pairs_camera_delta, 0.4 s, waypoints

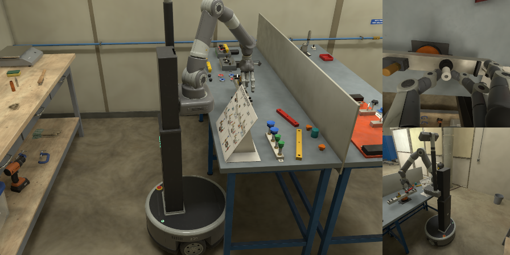R 359 -290 2240, 2 87 50, 10 50 -86, 17, tips 0 -21 175, 30 94 176, 0 19 177, -30 95 176. Base. Camera 1078, -1 -86 -51

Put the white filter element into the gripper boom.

position x=+0 y=+7 z=+4 rotation rx=+0.2 ry=-0.2 rz=+0.3 grip=-15 thumb thumb_x=+0 thumb_y=+9 thumb_z=-3 index index_x=+0 index_y=+1 index_z=+0 middle middle_x=+0 middle_y=-15 middle_z=-5 ring ring_x=+0 ring_y=+0 ring_z=+0 | base forward=+0 left=+0 turn_left=+0.0
